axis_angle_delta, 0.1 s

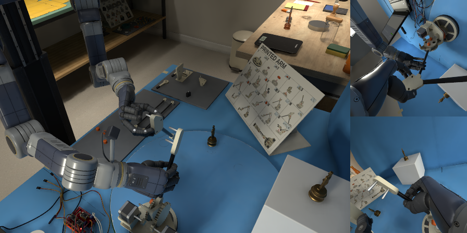R 660 -169 238, 6 85 -52, 100 -9 -3, 4, tips 15 36 124, 20 54 125, 4 56 125, -13 57 121, -27 52 109. L 577 -109 308, 99 2 -12, 0 97 23, 38, tips 15 -18 124, 24 -71 125, 7 -71 125, -10 -43 56, -22 -42 51. Base. Camera 901 -576 816, -37 67 -65, 88 48 -1

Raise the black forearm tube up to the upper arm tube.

right position: 0.0 0.0 0.0; rotation: -0.07 0.93 -0.36 0.1; gripper: 0.0; thumb: 0.1 1.7 -0.6; index: 0.0 -0.8 -0.3; middle: 0.0 -0.4 -0.2; ring: 0.0 -0.4 -0.1; little: 0.0 0.0 0.0
left position: 1.4 -1.0 0.2; rotation: 0.60 -0.49 -0.64 6.2; gripper: 2.4; thumb: 0.2 -2.9 -0.8; index: -0.3 1.5 -0.4; middle: -0.1 1.4 -0.5; ring: 0.0 0.1 0.0; little: 0.0 0.0 0.0
